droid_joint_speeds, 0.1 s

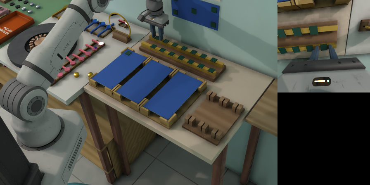R joints 24 61 60 0 59 3, 706 -281 44, 0 0 -100, 45 89 0, 32. Torso joints 523. Base. Camera -527 -578 962, 67 23 -71, 22 -97 -11

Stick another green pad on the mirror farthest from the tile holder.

[0.00, 0.00, 0.00, 0.00, 0.00, 0.00, 0.79, 0.000, 0.000, 0.000, 0.00]
